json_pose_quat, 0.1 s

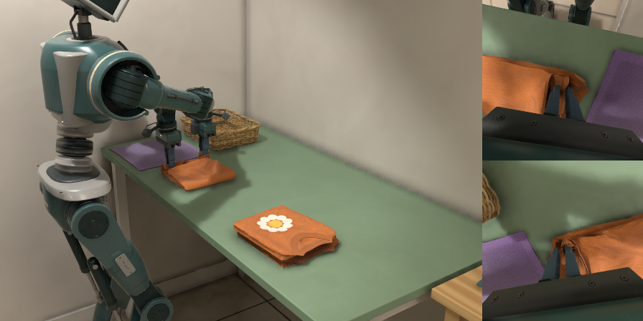R 464 131 843, -4 -4 -100, -3 -100 4, 11. L 322 114 839, 3 -5 -100, 4 100 -4, 12. Base. Camera -479 -1603 1579, 50 79 -36, 84 -54 -1
{"right": {"position": [0.464, 0.131, 0.843], "rotation": [0.020, 0.999, -0.017, -0.019], "gripper": 0.011}, "left": {"position": [0.322, 0.114, 0.839], "rotation": [0.016, 0.021, 0.999, -0.022], "gripper": 0.012}, "base": [0.000, 0.000, 0.000]}

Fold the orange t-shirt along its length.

{"right": {"position": [0.465, 0.135, 0.843], "rotation": [0.006, 1.000, -0.016, -0.020], "gripper": 0.022}, "left": {"position": [0.322, 0.117, 0.839], "rotation": [0.015, 0.021, 1.000, -0.009], "gripper": 0.022}}
